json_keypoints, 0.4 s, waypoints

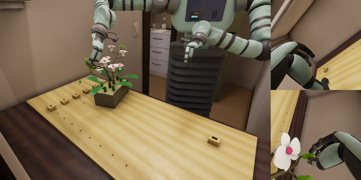R 491 -471 283, 28 -45 -85, 90 44 6, 5, tips 12 31 104, 21 51 105, 4 47 105. L 383 -100 257, 44 -20 -88, -84 24 -48, 39, tips 13 -4 96, 13 -75 97, 5 -36 62. Base. Camera 1007 -193 474, -85 -17 -49, -19 98 -3
{"right": {"points": [457.6, -416.9, 384.4, 479.7, -476.9, 282.0, 502.5, -465.8, 283.6], "thumb": [12.3, 31.0, 103.6], "index": [20.9, 50.7, 105.4], "middle": [3.6, 47.2, 104.6]}, "left": {"points": [330.6, -76.0, 362.4, 358.3, -92.6, 243.1, 408.1, -107.0, 271.2], "thumb": [13.0, -3.9, 96.0], "index": [12.8, -74.5, 97.3], "middle": [5.5, -36.4, 62.3]}, "base": [0.0, 0.0, 0.000]}

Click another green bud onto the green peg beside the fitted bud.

{"right": {"points": [454.1, -416.7, 388.1, 478.2, -476.1, 286.1, 496.1, -467.3, 287.2], "thumb": [16.3, 50.6, 95.5], "index": [17.1, 36.0, 99.5], "middle": [4.5, 38.0, 99.8]}, "left": {"points": [331.1, -76.7, 362.4, 358.7, -93.3, 243.1, 408.5, -107.7, 271.2], "thumb": [12.9, -4.6, 96.3], "index": [13.1, -74.4, 97.0], "middle": [5.5, -36.4, 62.4]}, "base": [0.1, 0.1, 0.000]}
